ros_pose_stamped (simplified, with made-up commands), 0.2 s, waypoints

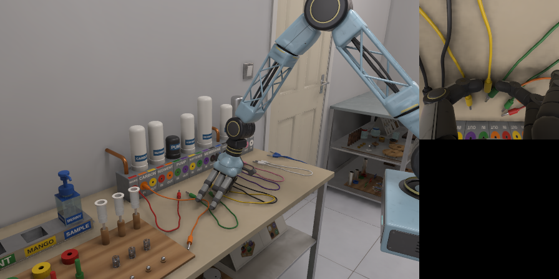R 708 -10 813, 21 8 -97, 6 99 10, 23, tips 0 -24 158, 30 124 157, 0 22 160, -30 125 157. Base. Camera 244 987 1415, 43 -84 -33, -89 -46 0
pose: {position: {x: 0.7079, y: -0.0099, z: 0.8126}, orientation: {x: 0.034, y: 0.993, z: 0.046, w: 0.105}}
gripper: {position: 0.0231}
thumb: {thumb_x: 0.0000, thumb_y: -0.0241, thumb_z: 0.1579}
index: {index_x: 0.0303, index_y: 0.1244, index_z: 0.1570}
middle: {middle_x: 0.0000, middle_y: 0.0223, middle_z: 0.1602}
ring: {ring_x: -0.0303, ring_y: 0.1246, ring_z: 0.1570}
base: {forward: 0.0000, left: 0.0000, turn_left: 0.000}

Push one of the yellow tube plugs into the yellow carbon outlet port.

pose: {position: {x: 0.7079, y: -0.0091, z: 0.8082}, orientation: {x: 0.034, y: 0.993, z: 0.046, w: 0.106}}
gripper: {position: 0.0136}
thumb: {thumb_x: 0.0000, thumb_y: -0.0194, thumb_z: 0.1579}
index: {index_x: 0.0303, index_y: 0.1241, index_z: 0.1575}
middle: {middle_x: 0.0000, middle_y: 0.0172, middle_z: 0.1602}
ring: {ring_x: -0.0303, ring_y: 0.1250, ring_z: 0.1573}
base: {forward: 0.0001, left: 0.0000, turn_left: 0.000}
